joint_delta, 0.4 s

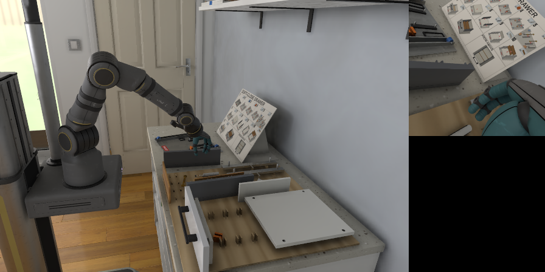R joints 42 24 49 116 7 18 -35, 496 82 126, -5 5 -100, 87 50 -2, 34, tips 13 16 104, 20 62 105, 5 63 105. Torso joints 496. Base. Camera 269 -963 627, 21 90 -37, 98 -22 2

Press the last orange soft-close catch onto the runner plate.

R761636578390486712218501t500500500i500500500m500500500 B500500500
